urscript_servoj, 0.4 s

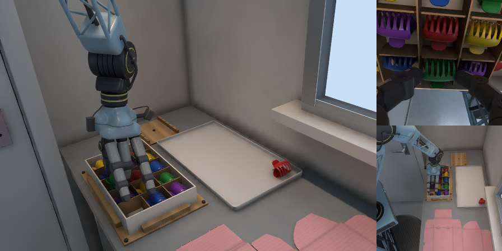R joints 4 28 16 123 -4 39 132, 533 106 72, -18 5 -98, -46 -89 4, 43, tips 0 -35 176, 30 121 160, 0 32 178, -30 122 160. Torso joints 458. Base. Camera 47 -392 527, 77 45 -46, 47 -88 -8
servoj([0.0682, 0.4886, 0.2859, 2.1523, -0.0763, 0.6861, 2.3123])
rq_move(182)
set_thumb([0.000, -0.035, 0.176])
set_index([0.030, 0.121, 0.160])
set_middle([0.000, 0.032, 0.178])
set_ring([-0.030, 0.122, 0.160])
set_torso([0.458])
set_base([0.000, 0.000, 0.0000])

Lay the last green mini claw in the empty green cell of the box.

servoj([0.0684, 0.4853, 0.2863, 2.1516, -0.0751, 0.6899, 2.3117])
rq_move(179)
set_thumb([0.000, -0.036, 0.176])
set_middle([0.000, 0.033, 0.178])
set_base([0.000, 0.000, 0.0001])
